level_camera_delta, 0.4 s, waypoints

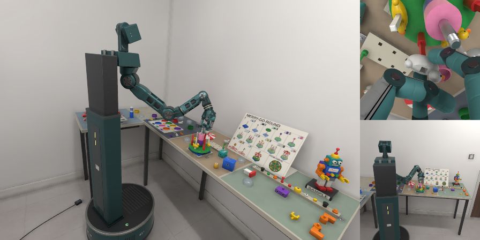R 224 445 1139, 0 100 5, -68 -4 73, 30, tips 0 30 106, 17 10 153, -17 10 153. Base. Camera 1391, 3 32 95, 100 -9 0

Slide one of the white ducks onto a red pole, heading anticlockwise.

R500507500500500500485t500500500i493495497m507496497 B500500500
